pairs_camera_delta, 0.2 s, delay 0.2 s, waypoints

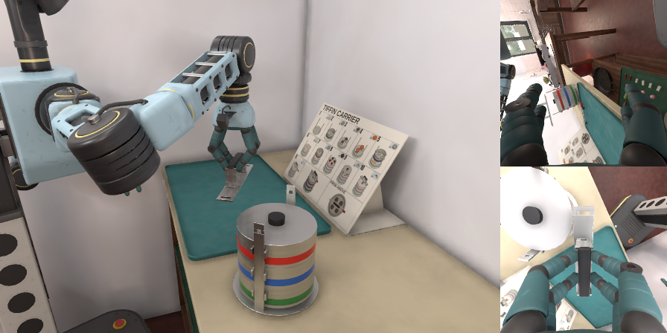R -32 -10 740, 0 92 40, -98 -9 20, 11, tips 19 -12 130, 19 15 130, -19 15 131, -19 -13 130. L -368 30 1033, 39 70 -60, 0 65 76, 112, tips 19 66 131, 19 -66 131, -19 -66 131, -19 66 131. Base. Camera 523, -1 -93 -38

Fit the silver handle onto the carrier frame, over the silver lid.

R: position x=+63 y=+16 z=-78 rotation rx=-0.4 ry=+7.6 rz=+2.6 grip=-11 thumb thumb_x=+0 thumb_y=+26 thumb_z=-16 index index_x=+0 index_y=-39 index_z=-28 middle middle_x=+0 middle_y=-40 middle_z=-29 ring ring_x=+0 ring_y=+38 ring_z=-28 | L: position x=+0 y=+0 z=+0 rotation rx=+0.2 ry=+0.0 rz=-0.1 middle middle_x=+0 middle_y=+0 middle_z=+0
